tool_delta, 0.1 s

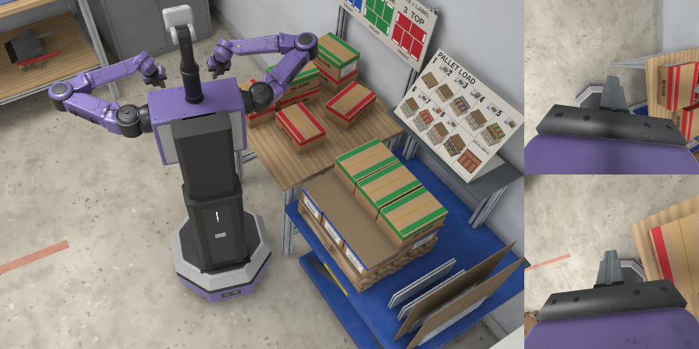R -238 1471 1657, -31 91 27, 92 23 31, 0. L -465 1472 1602, 15 91 38, 96 -23 15, 0. Base. Camera 1705, -1 80 60, 100 2 0

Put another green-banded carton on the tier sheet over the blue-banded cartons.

R500500501 L500500500500500500501 B501500497
